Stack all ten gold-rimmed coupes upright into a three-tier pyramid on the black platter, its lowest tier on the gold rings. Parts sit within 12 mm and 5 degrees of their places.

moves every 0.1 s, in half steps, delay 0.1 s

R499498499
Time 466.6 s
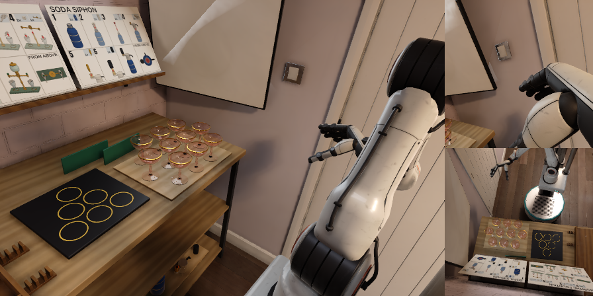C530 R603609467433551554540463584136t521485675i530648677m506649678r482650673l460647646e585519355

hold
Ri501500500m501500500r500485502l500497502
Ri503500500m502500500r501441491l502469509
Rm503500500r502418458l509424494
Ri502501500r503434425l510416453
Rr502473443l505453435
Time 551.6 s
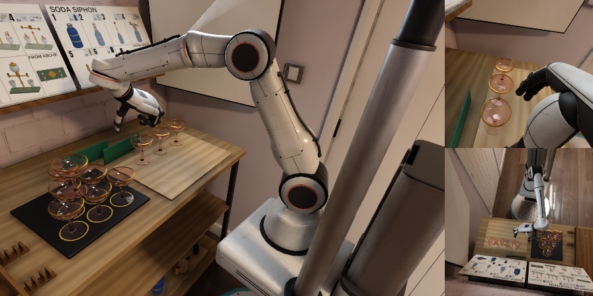C530 R436618487477593527576501564112t521500677i533633678m509633678r486557594l470555584e521529411

R535536599501534501500
R534538594501530501500
R536538594503528500500
R532536585503524500500
R525534574501520501500
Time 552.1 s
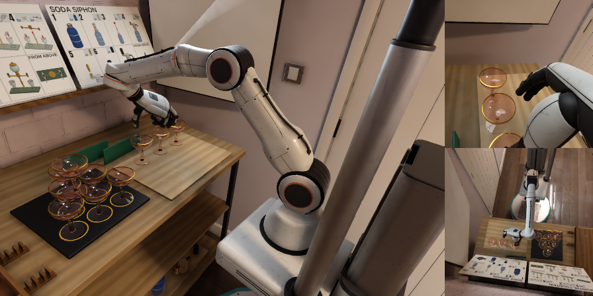C530 R446630516487593534593500536112t521500677i533633678m509633678r486557594l470555584e510545429

R518526549501510501500
R513518528
R506506511503500500500
R503500503
R501498499
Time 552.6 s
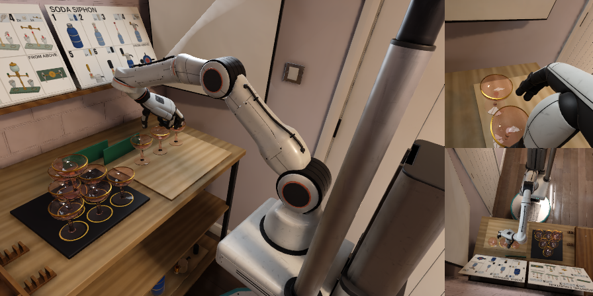C530 R450635526489593535596500530112t521500677i533633678m509633678r486557594l470555584e509550433

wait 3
R501498499
R503498497
hold
R501498499
hold
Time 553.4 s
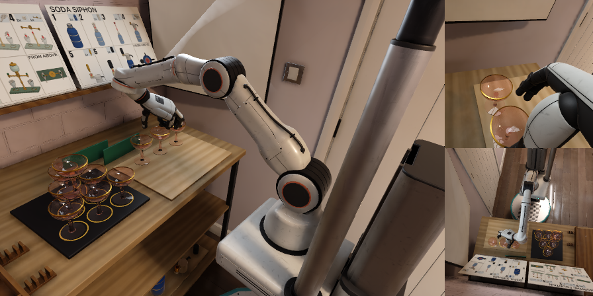C530 R449635526489593535596500530112t521500677i533633678m509633678r486557594l470555584e509550433

hold
R503512500t500505500i500495500m500495500
R504526501
R504534501t500505500i500495500m500495500
R503534500t500505500i500495500m500495500
R504524498t500505500i500495500m500495500
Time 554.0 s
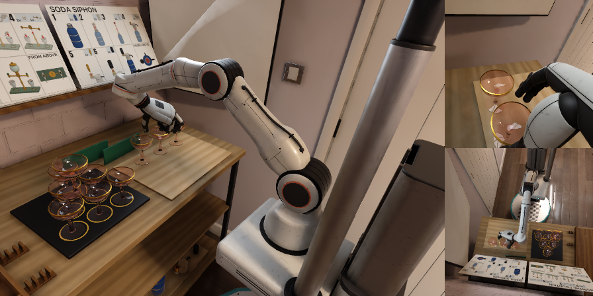C530 R450642526489593535596500530099t521506677i533626678m509626678r486557594l470555584e508552434

R503514497t500505500i500495500m500495500
R501506499t500505500i500495500m500495500
Rt500505500i500495500m500495500
R503498500t500505500i501495500m500495500
Rt500505500i501495500m500495500
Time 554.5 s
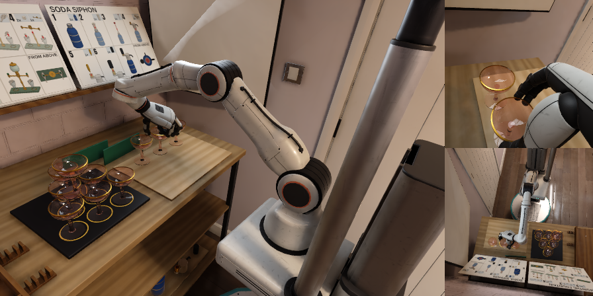C530 R450645526489593535596500530083t521513677i533618678m509618678r486557594l470555584e507552434

Rt500499500i500495500m500495500
Ri499500500m500495500
Rm500495500
Ri500501500m500500501
Rt500506500i500497500m500499500r500500499
Rt500512500i500495500m500497499r500500496l500501497
Rt501514500i500493500m500494499l501500496
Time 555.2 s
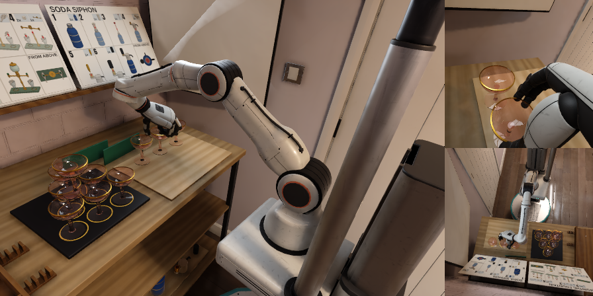C530 R450644526489593535596500530081t521512677i533616678m509613678r486557594l470555584e507552434

R503496500m500494499r500500496l501501496
R503484500t501513499i500492499m500493498r500500496l501501496
R505470497i499492499r500500496
R519450488500498500500r500501496l500501497
R535434475500496500500t501514499m500494499r500501496l500501497
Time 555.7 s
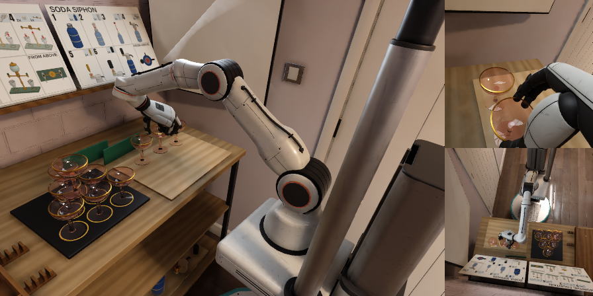C530 R450641525489593535595500530077t521514677i534614678m509612677r486557586l470557578e509548433

R550422462500492500500
R554420452500488500500i500494500r499501496l500501497
R549422442500486500500
R536426433499486499500
R511434424499486499500i499493499r500502499l500501499
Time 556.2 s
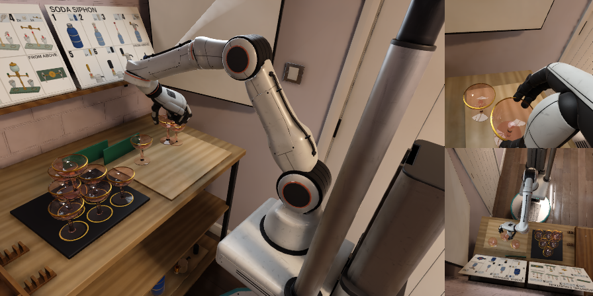C530 R462620513484593534592501540077t521515677i534615678m509612678r486558581l469559573e528527419

R486446420499486499500
R461458417500484497500
R443470420499484499500t502513499r499502499
R432480420499482499500
R428486425499482499500
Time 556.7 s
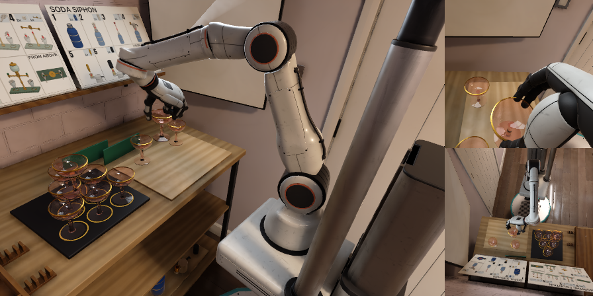C530 R454609491480593532585500553077t521514676i534615678m509612678r486561580l469560572e531523409

R426494423500480500500
R428498428499482501500
R428498425499482501500
R428498425499480501500
R428500425499480501500
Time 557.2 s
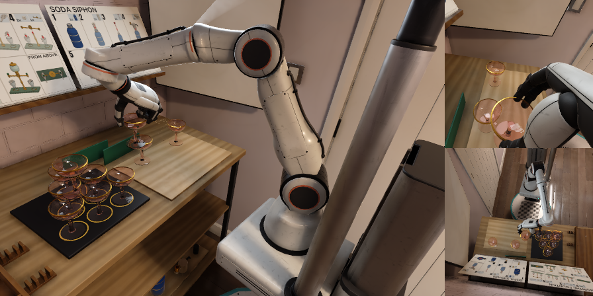C530 R433608471476593528574499567078t522514676i534615678m509612678r485561580l469560572e524526403

R428502428499482501500
R429502429499484501500
R429502429497484503500
R428502428499484504500
R431502430500484503500
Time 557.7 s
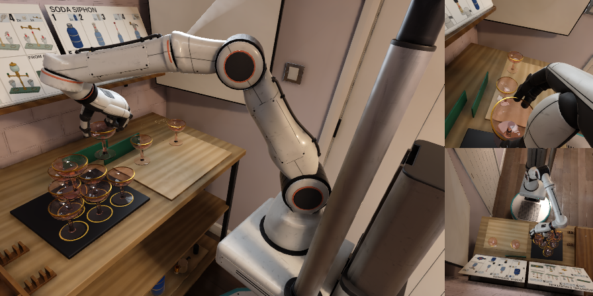C530 R412609450472593523563499578078t522514676i534615678m509612678r485561580l469560572e513533397

R437506436499486501500
R446508444499490501500
R464508462
R480506480
R493502493t500514499
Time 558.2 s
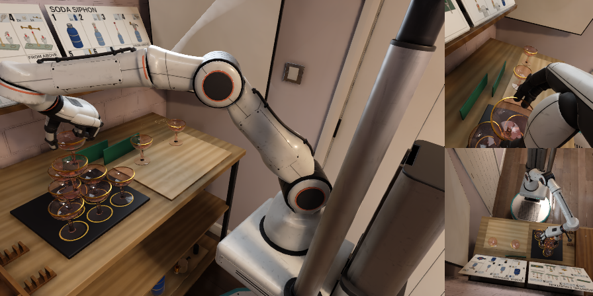C530 R397611435471593521557499582078t522514676i534615678m509612678r485561580l469560572e504541393

hold
R503496500499498501500
hold
hold
hold
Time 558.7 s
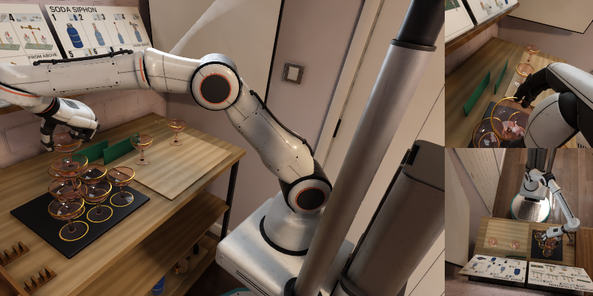C530 R396612435470593520556500583077t521514676i534615678m509612678r485561580l469560572e504541393

hold
R504496501
R506496503
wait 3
R505506497
R508514494499500501500
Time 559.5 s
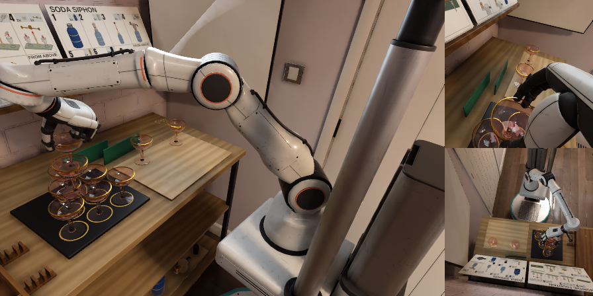C530 R397612435470593520556500583077t521514676i534615678m509612678r485561580l469560572e504541393

R508518494
R508514494
R507512495
R504506498
hold
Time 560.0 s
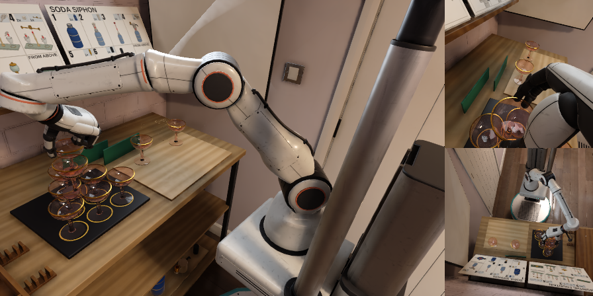C530 R398616434469593520556501583077t521514676i534615678m509612678r485561580l469560572e505540392

hold
hold
R503500500
R503502500
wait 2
Rt501507500i500497500m500497500
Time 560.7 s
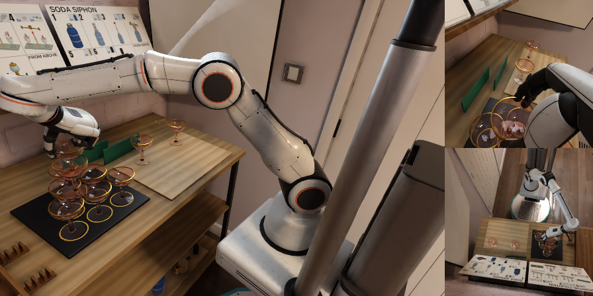C530 R398617434469593520556501583078t521514676i534615678m509612678r485561580l469560572e505540392

R504498501t499500500i500500501m500500501
Rt500499500i500501500m500501500
Rt500499500i500501500m500501500
Rt500498500i500502499m500502499
Rt500498500i500503500m500503500
Rt500493500i500508500m500511500r500497504l501497503
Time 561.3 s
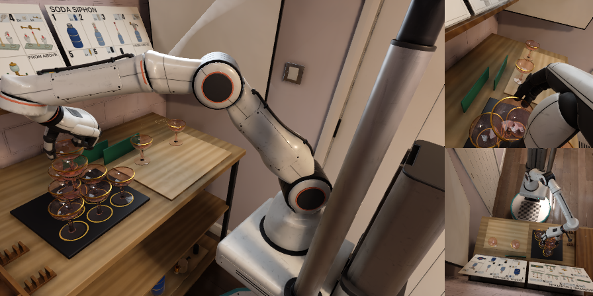C530 R398617434469593520556501583084t521511676i534618678m509615678r485561580l469560572e505540392

R503494500t500489500i500513500m500516500r501495505l500498504
R503482500t500489500i500513500m500515500r500498508l501497508
R504468501t501494500r500500505l500499505
R509452511r500499504
R517444529r500500503l501500502
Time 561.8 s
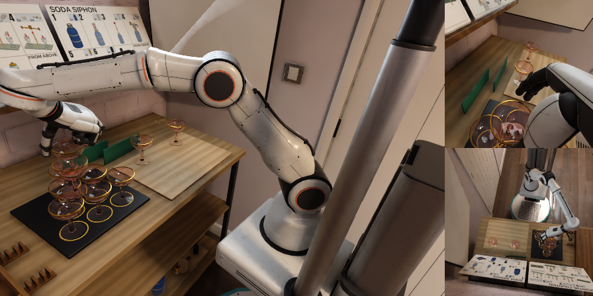C530 R399611434469593520556501583113t521499676i534633678m509633678r486557589l469556580e506539393

R532446558t500501500r500500503l501500502
R546458581499498499500r500500503l501500502
R552480595r500500503l500500502
R554500596500498500500
R554516596l501499502
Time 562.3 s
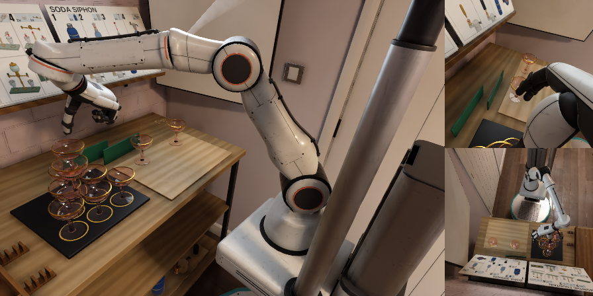C530 R410604455469593518554502584112t522499676i534633678m509633678r486557593l469556584e517530400

R552526595501498499500
R550538591
R552548589
R550548585503500500500
R549554586503498500500
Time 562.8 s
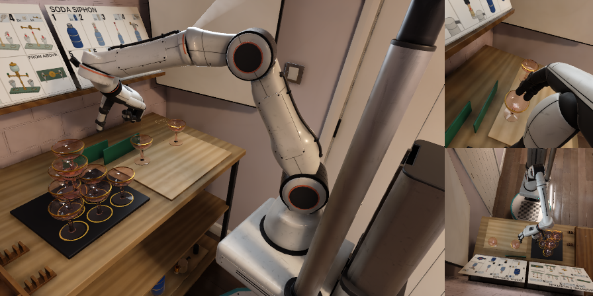C530 R423615481470594518553501585112t522500676i534633678m509633678r486557594l470555585e523527408

R547558582
R544562577501500499500
R539562570501500499500
R533556559
R523540540
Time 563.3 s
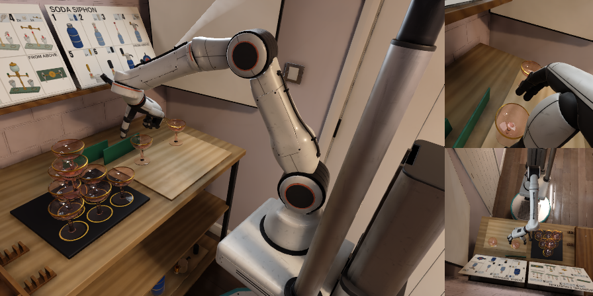C530 R433631501470594517551501586112t522500676i534633678m509633678r486557594l470555585e523529416

R515528519
R506512505
R501502501
hold
hold
hold
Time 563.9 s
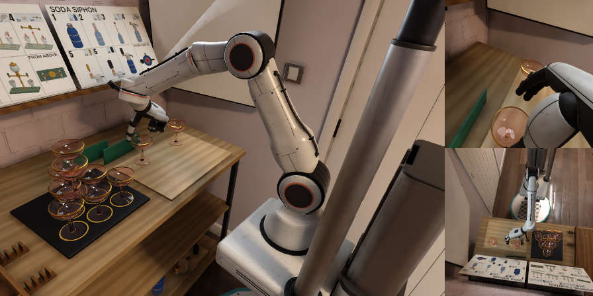C530 R435635503470594518552500586112t522500676i534633678m509633678r486557594l470555585e523530418

hold
R501500499
hold
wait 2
R504510498t500506500i500494500m500495500
R505526497
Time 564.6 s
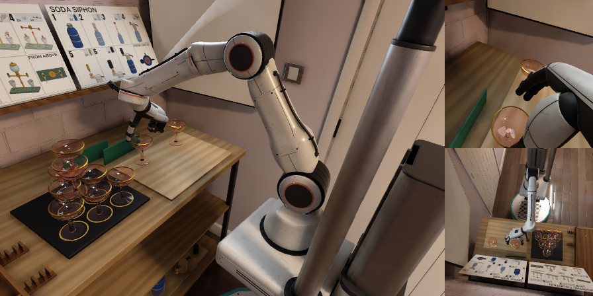C530 R435636503470594518552500586109t522501676i534632678m509632678r486557594l470555585e522530418

R503536497t500506500i500494500m500495500
R503536497t500506500i500494500m500495500
R504526498t500505500i500494500m500495500
R504514498t499505500i500494500m500495500
R503506500t500505500i500494500m500495500
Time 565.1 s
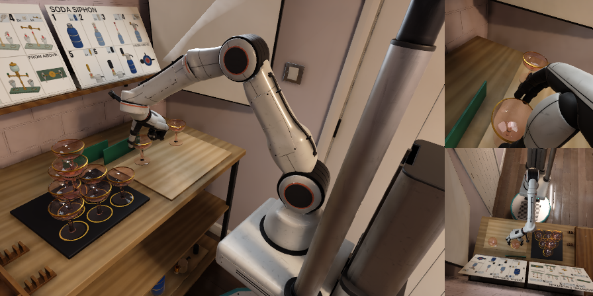C530 R435644503470594518552500586092t522510676i534622678m509624678r486557594l470555585e520532419

Rt500505500i500495500m500495500
Rt500505500i500495500m500495500
Rt499500500i500495500m500495500
Rt500499500i500499500m500495500
Rm500495500
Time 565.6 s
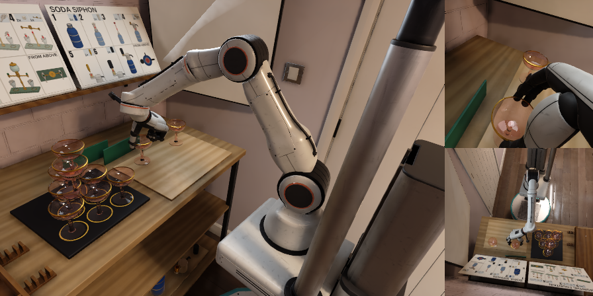C530 R435645503470594518552500586081t521513676i534616678m509615678r486557594l470555585e519533419

Ri500501500m500495500
Rt500502500i500499500m500499500
Rt500507500i500497500m500498499r500501499l500500499
Rt501512500i499495500m500496499r500500496l500500496
Rt501514500i499494500m500494499r500500496l501501496
R503494500r500500496l501501496
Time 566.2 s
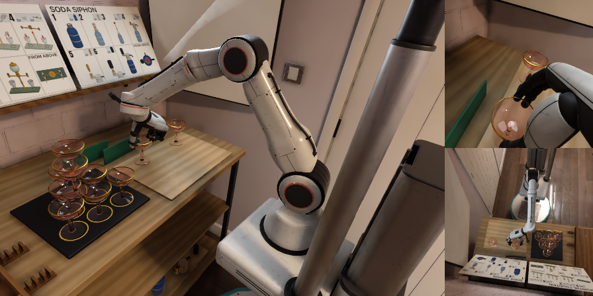C530 R435645503470594518552500586078t521515677i534616678m509613678r486557590l470556581e519533419

R503484500t500513499i500492499m500493498r500500496l501501496
R503470497500498500500r500500496
R499450483500494500500m500493499r500501496l500501497
R497434465500490500500t501514499i499494500r500501496l500501497
R494426444500482500500
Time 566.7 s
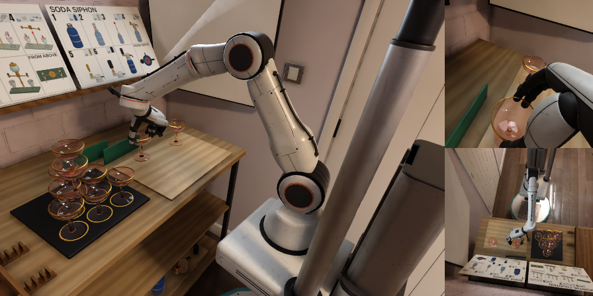C530 R435635499469594517548500588078t521514677i534615678m509612678r486558584l470557576e524528415

R492428431500472500500r499501497l500501497
R490434427500468500500
R491440423499466499500r499502498l500501498
R491444423497464500500
R490448424499464501500r500502498l500501499
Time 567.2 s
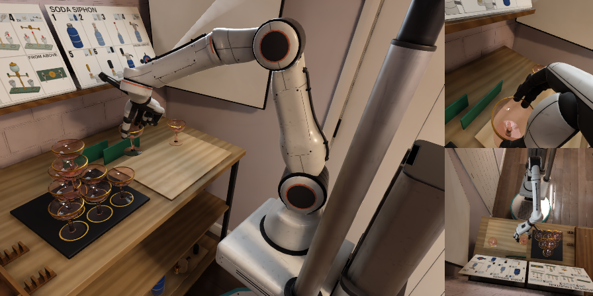C530 R432619480467594509524499597078t521515677i534615678m509612678r486559581l469559573e536521407

R489450423499464501500
R488452420499464499500
R490456416497464500500
R489464413499464501500
R488476409499464501500
